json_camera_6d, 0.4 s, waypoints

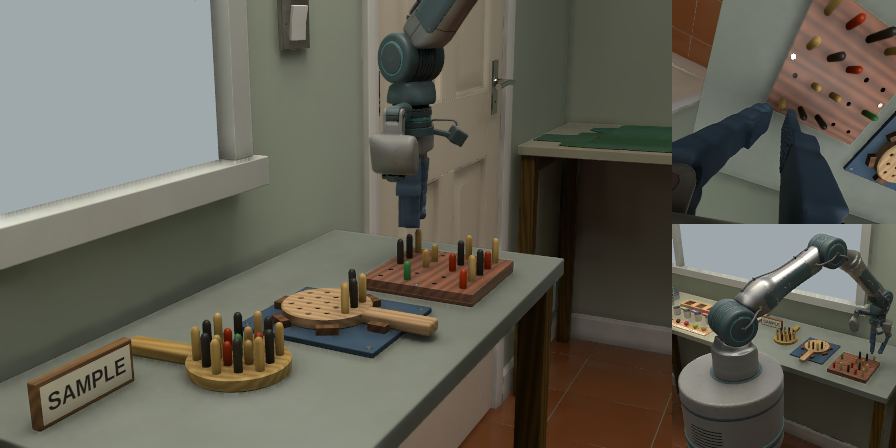R 116 -7 1274, 2 97 24, -34 23 -91, 16. Base. Camera 1200, -2 -97 -25
{"arm": {"position": [0.116, -0.007, 1.274], "rotation": [0.939, 0.067, -0.336, -0.343, 0.233, -0.910], "gripper": 0.016}, "base": [0.000, 0.000, 0.000]}

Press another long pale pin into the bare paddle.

{"arm": {"position": [0.117, 0.029, 1.285], "rotation": [0.939, 0.067, -0.336, -0.342, 0.233, -0.910], "gripper": 0.016}, "base": [0.000, 0.000, 0.000]}
